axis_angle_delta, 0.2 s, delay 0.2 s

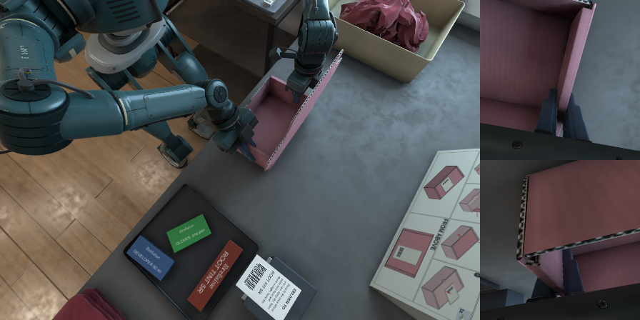R 528 -101 38, 56 1 -83, -2 100 0, 9. L 529 119 48, 1 0 -100, -2 100 0, 9. Base. Camera 665 -313 652, -24 27 -93, 80 60 -3

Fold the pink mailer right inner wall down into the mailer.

right position: 0.2 0.0 -0.3; rotation: 0.10 -0.51 -0.85 1.0; gripper: 0.9
left position: -0.2 -0.2 -0.1; rotation: 0.15 0.56 -0.82 1.1; gripper: 0.0
base: 0.0 0.0 0.0
